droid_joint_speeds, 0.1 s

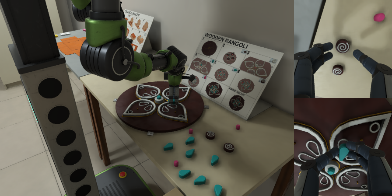R joints -20 -17 93 25 -42 140, 369 -84 58, 0 0 -100, -69 -72 0, 15, tips 0 -16 145, 12 15 147, -12 17 147. L joints 44 14 57 36 -90 61, 423 464 46, 0 0 -100, 36 -93 0, 42, tips 0 30 145, 12 -29 147, -12 -29 147. Torso joints 808. Base. Camera -180 -726 598, 45 72 -53, 83 -56 -5

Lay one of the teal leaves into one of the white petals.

[0.01, 0.06, -0.09, 0.04, -0.04, -0.07, 1.00, 0.000, 0.000, 0.000, 0.000, 0.000, 0.000, 0.000, 0.000, 0.000, 0.00, 0.00, -0.01, 0.00, 0.00, 0.00, 0.67, 0.000, 0.000, 0.000, 0.000, 0.000, 0.000, 0.000, 0.000, 0.000, 0.000, 0.000, 0.000, 0.00]
